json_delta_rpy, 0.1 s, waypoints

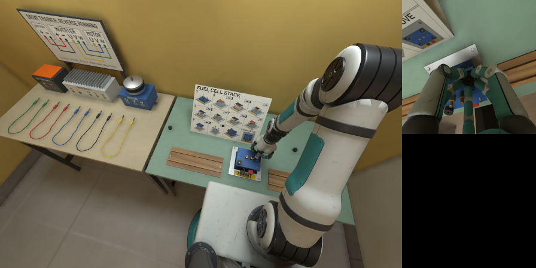R 445 -14 93, 0 0 -100, -98 -22 0, 24, tips 0 -20 145, 19 -6 146, 11 15 144, -13 16 146, -21 -6 146. Base. Camera 8 204 909, 50 13 -86, 25 -97 0

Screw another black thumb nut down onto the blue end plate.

{"arm": {"position": {"x": -0.4, "y": 0.3, "z": 3.8}, "rotation": {"roll": 0.0, "pitch": 0.1, "yaw": 32.8}, "grip": 0.22, "thumb": {"thumb_x": 0.0, "thumb_y": -7.2, "thumb_z": 0.3}, "index": {"index_x": 6.5, "index_y": -2.0, "index_z": 0.1}, "middle": {"middle_x": 4.1, "middle_y": 5.7, "middle_z": 0.8}, "ring": {"ring_x": -2.9, "ring_y": 5.2, "ring_z": -0.5}, "little": {"little_x": -5.0, "little_y": -2.1, "little_z": 0.3}}, "base": {"forward": 0.4, "left": 0.3, "turn_left": 0.0}}
